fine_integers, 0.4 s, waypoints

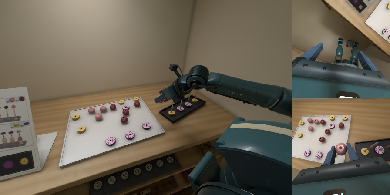R 417 -423 158, 71 1 -70, 1 -100 -1, 35. L 375 181 324, 0 0 -100, 0 -100 0, 110. Base. Head -41 31. Camera 97 -59 451, 65 -56 -51, -66 -76 0
41656,-42338,15820,-28875,-150,-12087,3506,37533,18067,32387,31412,20,7,11000,0,0,0,-7147,5402

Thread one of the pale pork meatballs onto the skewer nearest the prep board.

38018,-52733,17928,-29016,-2,-12045,3053,37539,18065,32349,31418,25,0,11000,3,-1,0,-7136,5402
